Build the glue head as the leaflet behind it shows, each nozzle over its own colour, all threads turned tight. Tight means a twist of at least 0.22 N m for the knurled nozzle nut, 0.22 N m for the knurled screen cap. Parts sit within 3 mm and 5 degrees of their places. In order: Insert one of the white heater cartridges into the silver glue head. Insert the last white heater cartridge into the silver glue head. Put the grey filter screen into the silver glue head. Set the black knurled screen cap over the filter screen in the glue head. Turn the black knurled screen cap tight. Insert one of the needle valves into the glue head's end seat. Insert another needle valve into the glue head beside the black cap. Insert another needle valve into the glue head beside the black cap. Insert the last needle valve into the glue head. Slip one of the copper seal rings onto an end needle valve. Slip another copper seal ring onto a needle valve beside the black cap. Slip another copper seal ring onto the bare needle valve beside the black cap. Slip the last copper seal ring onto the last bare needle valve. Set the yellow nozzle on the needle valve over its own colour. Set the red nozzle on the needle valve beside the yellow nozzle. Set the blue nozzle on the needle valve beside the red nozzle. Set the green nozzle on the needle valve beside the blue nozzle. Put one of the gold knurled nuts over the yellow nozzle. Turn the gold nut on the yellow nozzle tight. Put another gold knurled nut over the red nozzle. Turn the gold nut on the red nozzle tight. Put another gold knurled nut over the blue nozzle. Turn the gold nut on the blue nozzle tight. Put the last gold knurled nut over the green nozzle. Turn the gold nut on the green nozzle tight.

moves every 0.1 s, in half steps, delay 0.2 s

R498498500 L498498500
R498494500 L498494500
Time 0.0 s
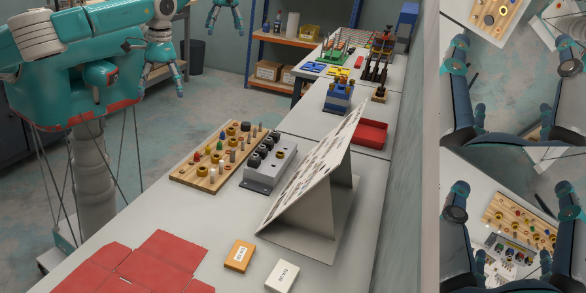C530 R466588489500600500561500579126t500427623i572500623m500572623r428500623e409547446 L509564566500600500439500421126t500573623i573500623m500427623r427500623e488528634

R498484500e506506499 L498484502e514504499
R498470502e508502498 L498470502e522500500
R498460502e508490500 L498460502e520488500
R498452502e507480503 L498452502e516480497
R498446500e505474505 L498446500e515476495
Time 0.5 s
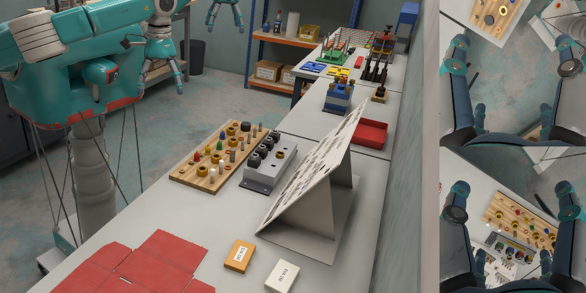C530 R466584489500600500561499579126t500427623i572500623m500572623r428500623e410547446 L509560566500600500439500421126t500573623i573500623m500427623r427500623e491527633

R498448500e505470505 L498446500e513472493
R498454502e503470504 L498452500e509470496
R498456502e503472504 L498456500e508472498
R498458500e502472502 L498460500e508472498
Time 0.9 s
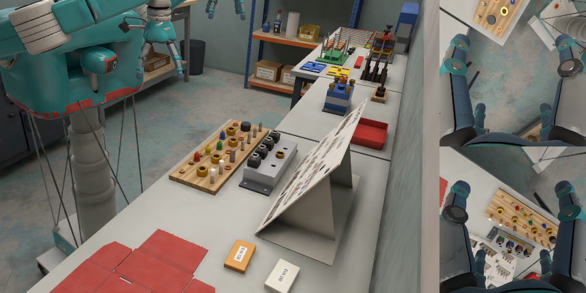C530 R466574489500600500561499579126t500427623i572500623m500572623r428500623e411542447 L509550566500600500439500421126t500573623i573500623m500427623r427500623e494523632

R500458500e502470502 L498458502e508470498
R498458502e502468502 L498456502e508468498
R498454502e503466504 L498454500e507468497
R498454500e503468504 L498456500e507470497
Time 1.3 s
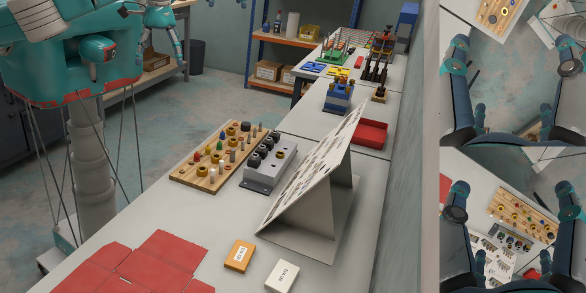C530 R466564489500600500561499579126t500427623i572500623m500572623r428500623e411534448 L509540566500600500439500421126t500573623i573500623m500427623r427500623e496514632

R498458500e502470502 L500458500e507472497
R500460500e502472502 L500458500e509472496
R500458502e505470503 L498458500e509472496
R498456502e505470503 L498456502e509474496
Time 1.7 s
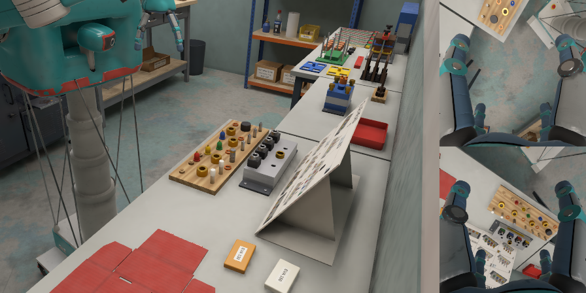C530 R466557489500600500561499579126t500427623i572500623m500572623r428500623e412528448 L509533566500600500439500421126t500573623i573500623m500427623r427500623e497509631

R498460500e504474501 L498460502e511478494
R498470500e504480499 L498470500e510480498
R498482500e504494499 L498482500e506486501
Re504504501
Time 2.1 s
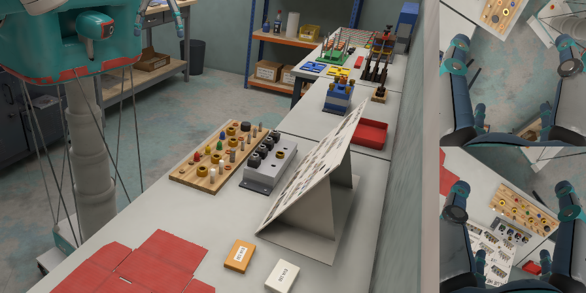C530 R466547489500600501561499579126t500427623i572500623m500572623r428500623e413521448 L509523566499600500439500421126t500573623i573500623m500427623r427500623e500503630

R498498502
hold
hold
hold
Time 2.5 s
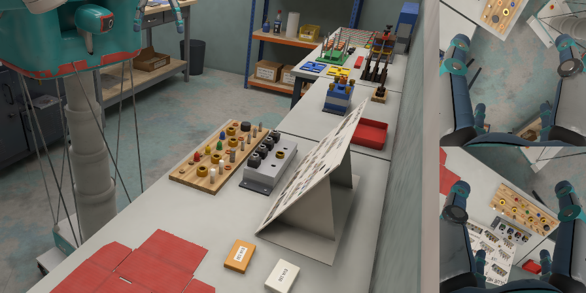C530 R466546489500600501561499579126t500427623i572500623m500572623r428500623e413522449 L509522566500600500439500421126t500573623i573500623m500427623r427500623e500502630

B504500499
R498496500 B515500495
B530500490
L509502492 B543499485
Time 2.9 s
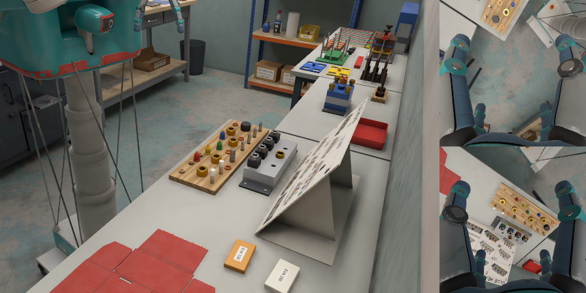C530 R467546488501600500561499579126t500427623i572500623m500572623r428500623e415522447 L510522565500600500439500421126t500573623i573500623m500427623r427500623e502502628

B552499481
B555499480
B553499483
B545498489
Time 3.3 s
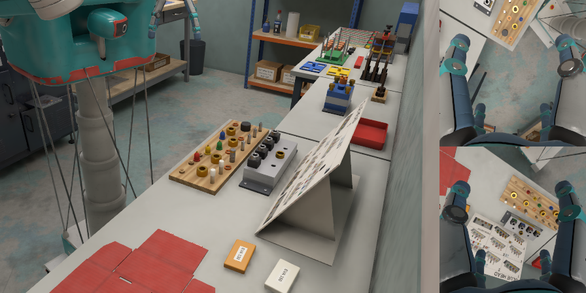C530 R482547469500600501566499575126t500427623i572500623m500572623r428500623e426522432 L529523544499600500435500424126t500573623i573500623m500427623r427500623e523502608

B533498495
B518497501
L492494509
hold
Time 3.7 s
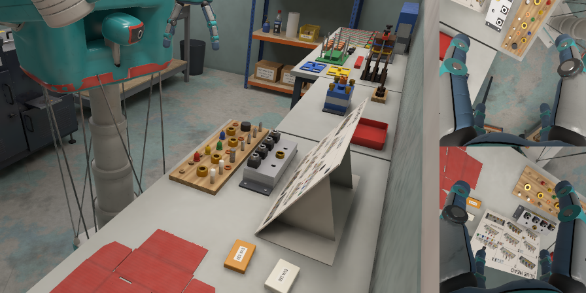C530 R491547457500600501568499573126t500427623i572500623m500572623r428500623e433522422 L540523530499600501432500426126t500573623i573500623m500427623r427500623e536502595

hold
hold
hold
hold
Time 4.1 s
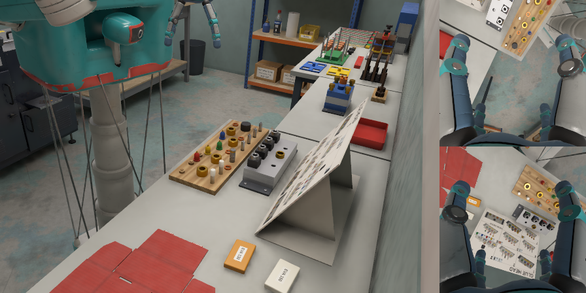C530 R490546458500600500567499574126t500427623i572500623m500572623r428500623e434522422 L540522532500600500433500426126t500573623i573500623m500427623r427500623e535502596

hold
hold
hold
B500500500
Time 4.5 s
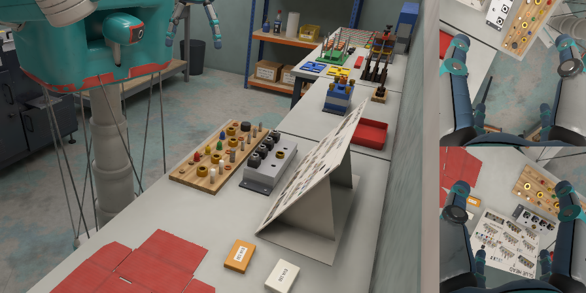C530 R490546459500600500567499574126t500427623i572500623m500572623r428500623e434522422 L539522532500600500433500426126t500573623i573500623m500427623r427500623e535502596

E505512
E515538
E528571
E538595
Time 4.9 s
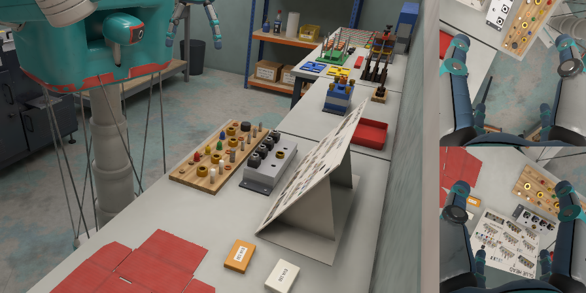C530 R490546459500600500567499574126t500427623i572500623m500572623r428500623e434522422 L539522532500600500433500426126t500573623i573500623m500427623r427500623e535502596

E541601
E535584
E522553
hold
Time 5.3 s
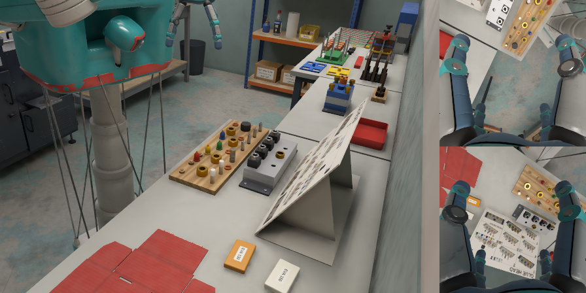C530 R490546459500600500567499574126t500427623i572500623m500572623r428500623e434522422 L539522532500600500433500426126t500573623i573500623m500427623r427500623e535502596

hold
hold
hold
hold
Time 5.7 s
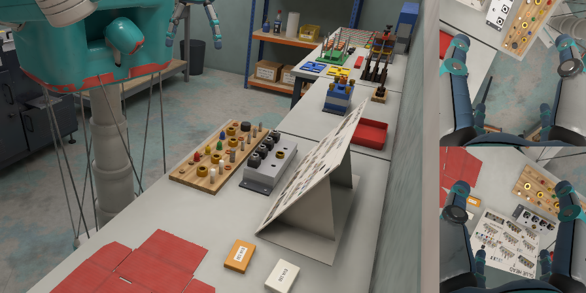C530 R490546459500600500567499574126t500427623i572500623m500572623r428500623e434522422 L539522532500600500433500426126t500573623i573500623m500427623r427500623e535502596

hold
R496498500 L494510494t500495500i495500500m500505500r505500500e498496502
R494498498e492490494 L489524485500502498500t500488500i488500500m500512500r512500500e498494500
R492498492e487486489 L483538473500504498500t500488500i488500500m500512500r512500500e502500494
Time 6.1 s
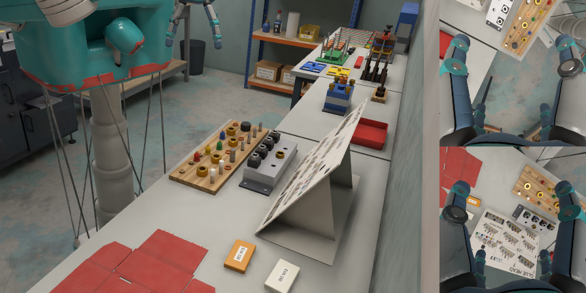C530 R490546459500600500567499574126t500427623i572500623m500572623r428500623e434522422 L539522532500600500433500426126t500573623i573500623m500427623r427500623e535502596

R487496489e485488487 L478552463500504500500t500490500i489500500m500511500r511500500
R485496487e481488483 L476564457500506500500t500494500i489500500m500511500r511500500
R483496483e479488481 L476568455498506500500t500495500i489500500m500511500r511500500
R479496481e473484477 L474568455498508500500t500495500i489500500m500511500r511500500
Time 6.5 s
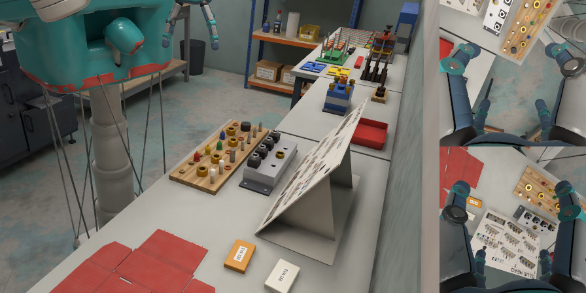C530 R488546456500600500567499574126t500427623i572500623m500572623r428500623e431519419 L535534524500600501430501428102t500558624i557500624m500443624r443500624e536503593

R477498479e469482476 L474568455500510500500t500494500i489500500m500511500r511500500
R475498475e467478476 L474568455500510500500t500493500i489500500m500511500r511500500
R473498473e465478476 L476568455500510500500t500492500i488500500m500512500r512500500
R470496472e461476476 L476570455498512500500t500491500i488500500m500512500r512500500
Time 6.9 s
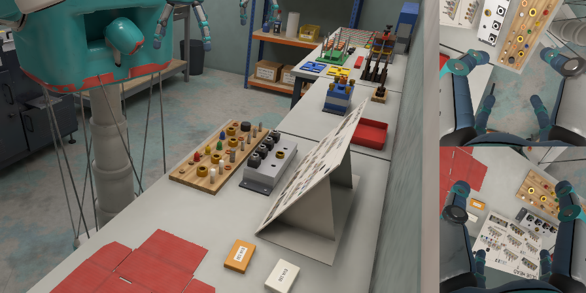C530 R484546451501600500567499574126t500427623i572500623m500572623r428500623e425515415 L530550514500600500426500433082t500551624i544500624m500456624r456500624e540507585

R470496470e459474478 L474570455498514500500t500491500i488500500m500512500r512500500
R470496470e459478478 L474568455500512500500t500489500i487500500m500513500r513500500e515540447
R468498470e461488478 L476568455500512500500t500488500i487500500m500513500r513500500
R468498468 L476570455500514500500t500487499i494500499m500506499r506500499
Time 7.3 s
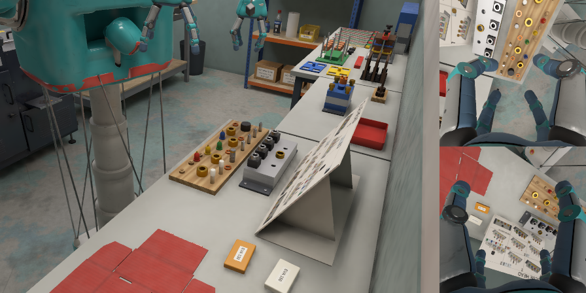C530 R478546445501600500567499574126t500427623i572500623m500572623r428500623e416510410 L524565504500600500420500440057t500540624i530500624m500470624r470500624e543513574

R468498468 L476570455500514500500t500487499i494500499m500506499r506500499
R468496468 L476570455498512500500t500495499i495500498m500505498r505500498
R466498470 L476570457498512500500t500491496i482500493m500518493r518500493
R468498470 L476570457500514500500t500496500i499500500m500501500r501500500
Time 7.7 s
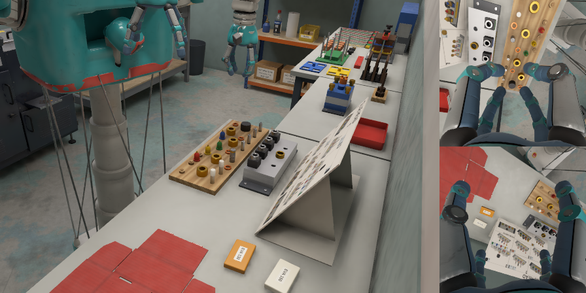C530 R472546439501600500567499574126t500427623i572500623m500572623r428500623e410510406 L520579496500600501415500447035t500526623i523500623m500477623r477500623e544520565

R470496470 L476570457500514500500t500498501
R470496472 L476570455498512500500t500500502
R473498473 L476570457498510498500t500496499i494500498m500506498r506500498
R475498475 L476572459500510498500t500488494i481500490m500519490r519500490
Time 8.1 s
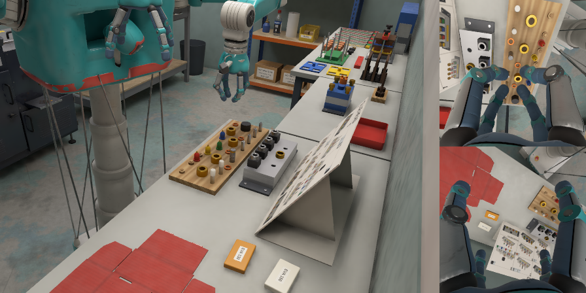C530 R465546431501600500567499574126t500427623i572500623m500572623r428500623e401511401 L514597485500600500410500457028t500522623i519500622m500481622r481500622e543532550

R475496477 L476572459500510500500t500498499i497500499m500503499r503500499
R477496481 L478572459498510500500t500503502i508500503m500492503r492500503
R481498483 L478572461498508500500
R485498487 L480570465500506500500
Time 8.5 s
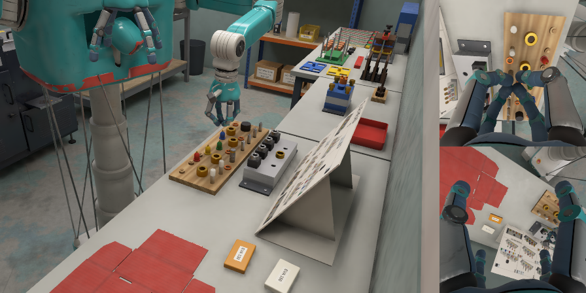C530 R460546426501600500567499574126t500427623i572500623m500572623r428500623e395512399 L509614476500600500407500464017t500517621i512500620m500487620r488500620e539542539

R487498489 L482566471500504500500
R490496493 L489550481r498500501
R492496496 L493534490498502500500
L496516496
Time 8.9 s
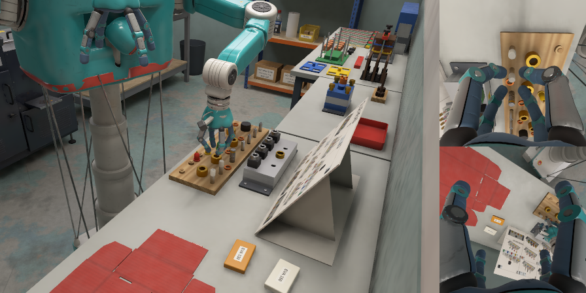C530 R458546423501600500567499574126t500427623i572500623m500572623r428500623e392512398 L506627470500600501406500467027t500520623i520500623m500480623r480500623e534549533

L498504500
hold
hold
hold
hold
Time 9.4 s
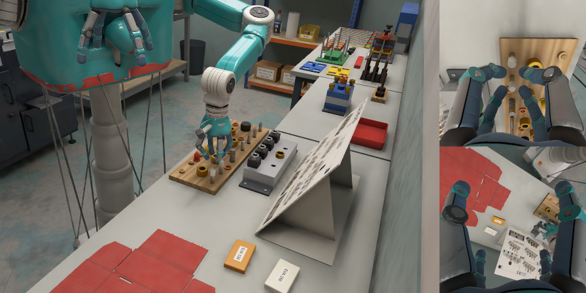C530 R457546423500600500567500574126t500427623i572500623m500572623r428500623e391512398 L506630469500600500405500467027t500520623i520500623m500480623r479500623e533553532

R498496502 L498494502
hold
L498494502
R498496502
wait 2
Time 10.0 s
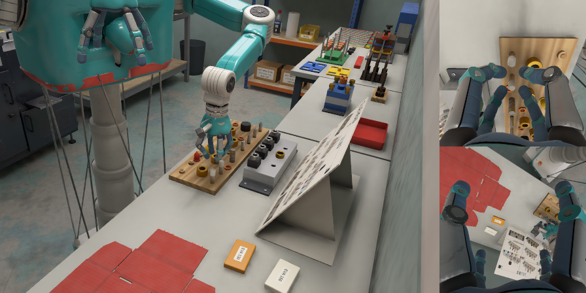C530 R457546423500600500567500574126t500427623i572500623m500572623r428500623e391512398 L506630469500600500406500467027t500520623i520500623m500480623r479500623e533552532

L498512498
L498528494
L496542494
L498548494t500496500i497500500m500503500r504500500
L500542496t500495500i496500500m500504500r505500500
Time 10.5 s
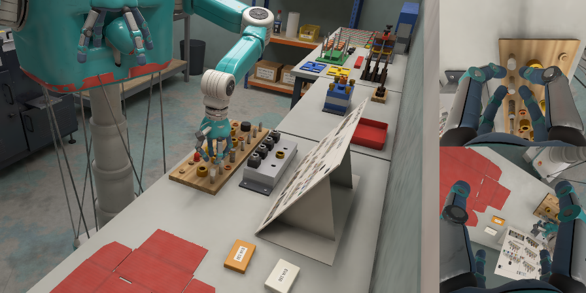C530 R457546423500600500567500574126t500427623i572500623m500572623r428500623e391512398 L505634468500600500406500467027t500520623i520500623m500480623r479500623e531556531

L498530498r505500500
L498516500t500495500i496500500m500504500r506500500
L498504502t500495500i496500500m500504500r505500500
Li496500500m500504500r506500499
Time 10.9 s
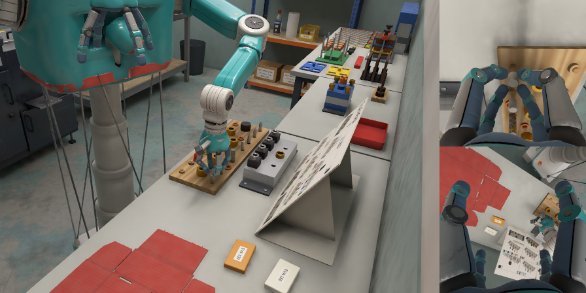C530 R457546423500600500567500574126t500427623i572500623m500572623r428500623e391512398 L505642467500600500406500467020t500516623i517500623m500483623r483500623e529560530

Lt500495500i496500500m500504500r506500499
Lt500501500i496500500m500499500r502500500
Lt500498499i497500499m500503499r504500499
L500494502t500495497i493500496m500509496r509500495
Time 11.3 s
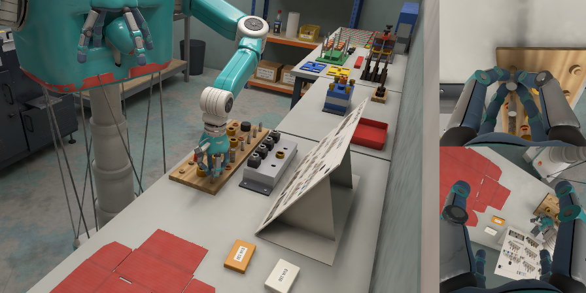C530 R457546423500600500567500574126t500427623i572500623m500572623r428500623e391512398 L505643467500600500405500467013t500511624i514500623m500486623r488500624e529560530

L500478502t500491496i489500494m500513494r513500493
L504456502t500494496i492500495m500509495r510500494
L525438509t500494497r509500495
L547428517t500495497
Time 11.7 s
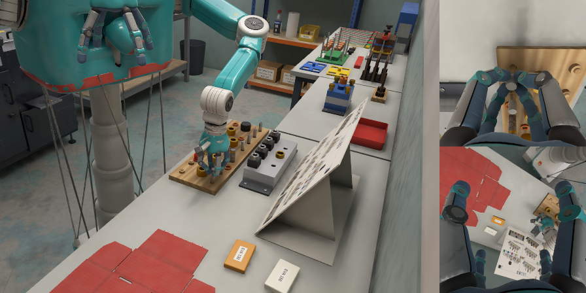C530 R457546423500600500567500574126t500427623i572500623m500572623r428500623e391512398 L505641467500600500405500467011t500511623i513500623m500487623r489500623e529559530

L569430524
L582438528
L590450531
L594460533
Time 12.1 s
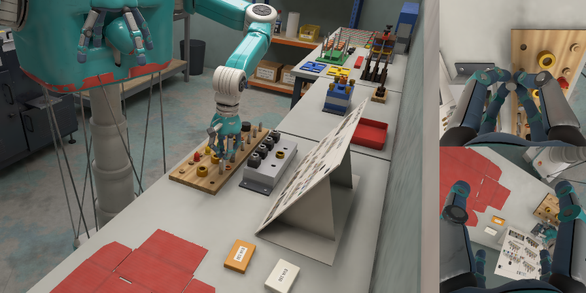C530 R457546423500600500567500574126t500427623i572500623m500572623r428500623e391512398 L517626471500600499406500467011t500511623i513500622m500487622r489500623e537548538

L598472533
L596488533
L584514528
L567536522
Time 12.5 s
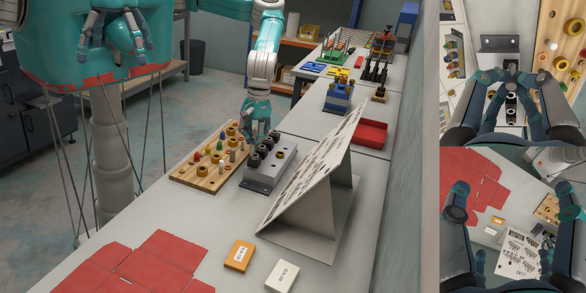C530 R457546423500600500567500574126t500427623i572500623m500572623r428500623e391512398 L538619478500600500406500467011t500511623i513500622m500487622r489500623e542544548

L541546514
L518542507
L504526502
L500506502500500498500
